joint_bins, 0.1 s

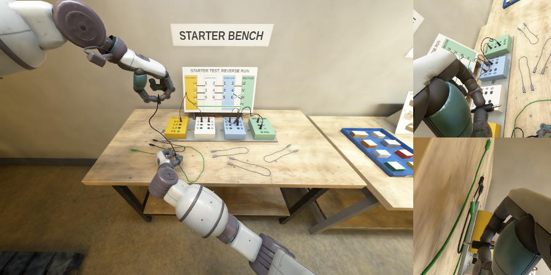R joints 40 4 -57 107 -36 -69 -18, 659 156 57, 78 -46 -43, 53 84 6, 0, tips 24 44 132, 27 70 135, 9 56 79. L joints 141 60 -109 117 103 -51 -5, 640 172 380, 13 4 -99, -53 85 -3, 0, tips 25 -44 133, 29 -69 135, 9 -56 79. Torso joints 506. Base. Head 0 43. Camera 181 0 622, 73 0 -68, 0 -100 0

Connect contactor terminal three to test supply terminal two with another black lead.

132 129 131 127 134 129 126 0 128 128 128 128 128 128 128 128 128 123 128 126 123 118 136 118 0 128 128 128 128 128 128 128 128 128 128 128 128 128 128 128
